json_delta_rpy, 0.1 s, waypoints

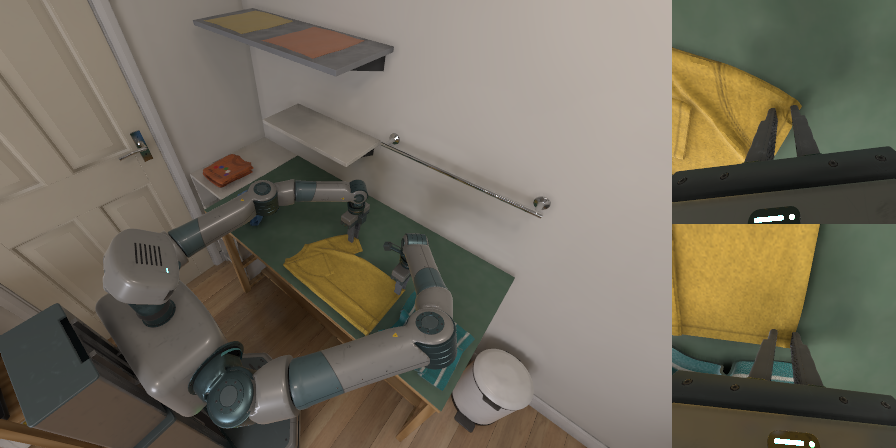R 689 -299 15, 0 0 -100, 100 -1 0, 22. L 767 -9 15, 0 0 -100, 100 0 0, 22. Base. Camera 75 -496 995, 52 44 -73, 66 -75 2

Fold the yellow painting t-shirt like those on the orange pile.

{"right": {"position": {"x": -2.8, "y": 0.2, "z": 0.0}, "rotation": {"roll": 0.0, "pitch": -0.2, "yaw": -0.1}, "grip": 0.15}, "left": {"position": {"x": -0.6, "y": 0.8, "z": -1.9}, "rotation": {"roll": 0.1, "pitch": 0.2, "yaw": 0.0}, "grip": 0.15}, "base": {"forward": -0.2, "left": 0.0, "turn_left": 0.0}}
